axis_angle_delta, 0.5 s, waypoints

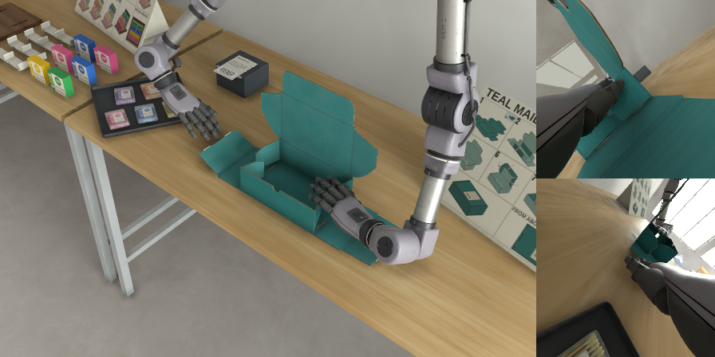R 190 -385 820, -1 7 -100, -12 99 7, 29, tips 55 104 74, 30 143 97, 5 154 102, -20 145 97, -44 122 85. L 167 138 813, -4 -59 -80, 18 79 -59, 28, tips 51 -106 75, 30 -144 94, 5 -154 102, -20 -145 98, -44 -123 83. Base. Camera 1032 788 1915, -52 -53 -67, -72 70 0

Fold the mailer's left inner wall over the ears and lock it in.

right position: -0.2 -0.5 0.5; rotation: -0.74 0.67 0.01 0.2; gripper: 3.0; thumb: 0.1 -0.1 0.0; index: 0.0 0.0 0.0; middle: 0.0 0.1 -0.1; ring: 0.0 0.0 0.0; little: 0.0 0.0 0.0
left position: -0.3 -0.6 -1.0; rotation: 0.91 0.39 0.13 2.5; gripper: 1.4; thumb: -0.2 -0.1 0.0; index: -0.1 0.7 0.8; middle: 0.0 0.0 0.0; ring: 0.0 0.1 0.0; little: 0.3 0.9 1.1
base: 0.0 0.0 0.0
